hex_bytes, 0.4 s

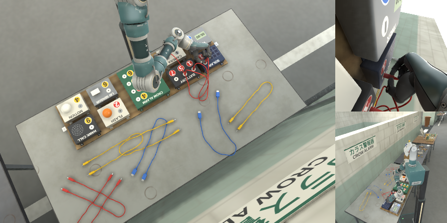R 213 1133 551, 45 50 -74, 86 -2 51, 0, tips 16 36 106, 18 56 109, 7 45 63, -10 43 56, -22 42 51. Base. Camera 1187, 0 97 24, 100 0 0

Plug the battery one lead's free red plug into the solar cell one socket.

8157FA80A800800800FFF800800800800800800800800800800800800800800800800800800
